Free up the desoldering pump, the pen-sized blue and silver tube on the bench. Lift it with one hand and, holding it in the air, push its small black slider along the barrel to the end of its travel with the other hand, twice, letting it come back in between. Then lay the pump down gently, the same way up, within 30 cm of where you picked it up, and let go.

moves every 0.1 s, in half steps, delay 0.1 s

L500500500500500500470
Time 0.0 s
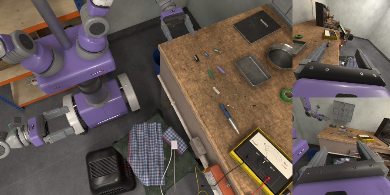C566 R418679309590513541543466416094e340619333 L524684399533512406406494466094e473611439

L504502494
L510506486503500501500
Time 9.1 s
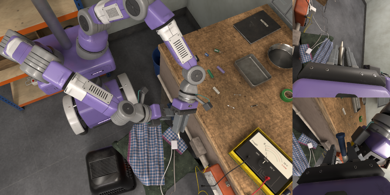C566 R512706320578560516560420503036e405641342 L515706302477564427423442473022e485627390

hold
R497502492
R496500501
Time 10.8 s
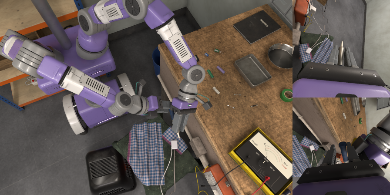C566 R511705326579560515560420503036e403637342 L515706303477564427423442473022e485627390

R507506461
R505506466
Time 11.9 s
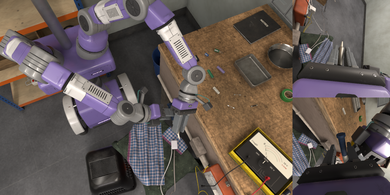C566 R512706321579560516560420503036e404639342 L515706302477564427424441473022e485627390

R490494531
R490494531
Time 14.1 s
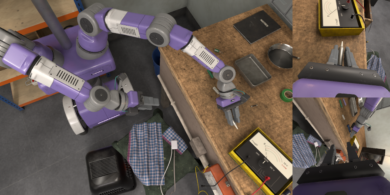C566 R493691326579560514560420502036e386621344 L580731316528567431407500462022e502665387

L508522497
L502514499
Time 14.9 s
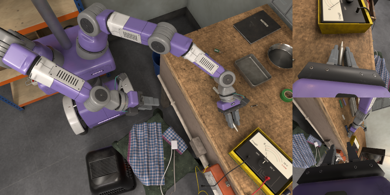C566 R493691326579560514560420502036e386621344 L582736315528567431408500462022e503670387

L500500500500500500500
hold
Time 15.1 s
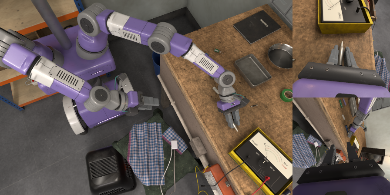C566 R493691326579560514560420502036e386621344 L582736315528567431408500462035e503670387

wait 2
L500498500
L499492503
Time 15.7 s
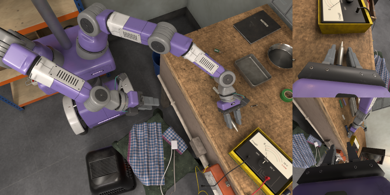C566 R493691326579560514560420502036e386621344 L582735316528567431408500462036e502667387

L489458523
L486448533
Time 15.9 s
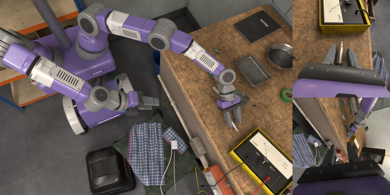C566 R493691326579560514560420502036e386621344 L581731318528567431408500462036e502661389

L483442540
L481438547
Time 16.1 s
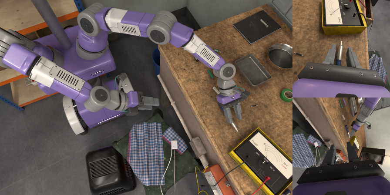C566 R493691326579560514560420502036e386621344 L579725321529567431408500462036e501652393

L482438549
L483442547
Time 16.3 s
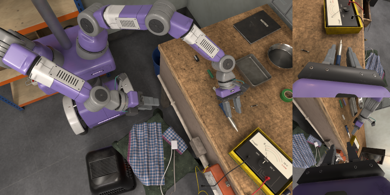C566 R493691326579560514560420502036e386621344 L577718327529567431408500462036e499644397

L484454538
L490468525
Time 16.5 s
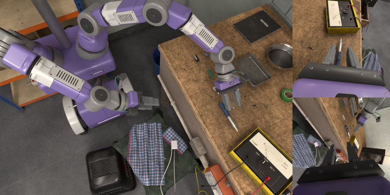C566 R493691326579560514560420502036e386621344 L575712331529567431408500462036e497638400

L494484513
L498494505
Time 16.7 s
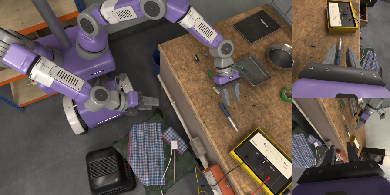C566 R493691326579560514560420502036e386621344 L574709334529567431408500462036e496636401

hold
hold
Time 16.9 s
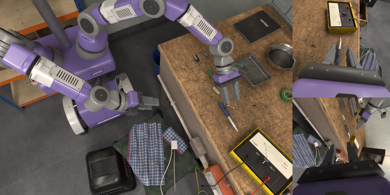C566 R493691326579560514560420502036e386621344 L574709334528567431408500462036e496636401

hold
hold
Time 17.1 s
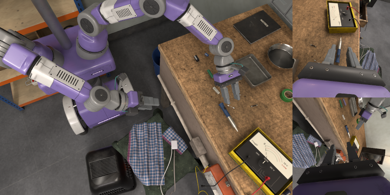C566 R493691326579560514560420502036e386621344 L574709334528567431408500462036e496636401

hold
hold
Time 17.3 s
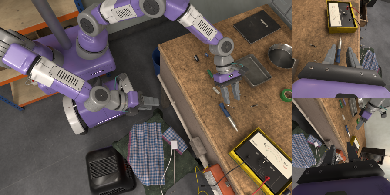C566 R493691326579560514560420502036e386621344 L574709334528567431408500462036e496636401

hold
hold
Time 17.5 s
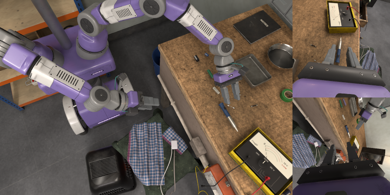C566 R493691326579560514560420502036e386621344 L574709334528567431408500462036e496636401

hold
hold
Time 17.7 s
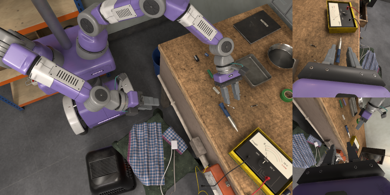C566 R493691326579560514560420502036e386621344 L574709334528567431408500462036e496636401

done
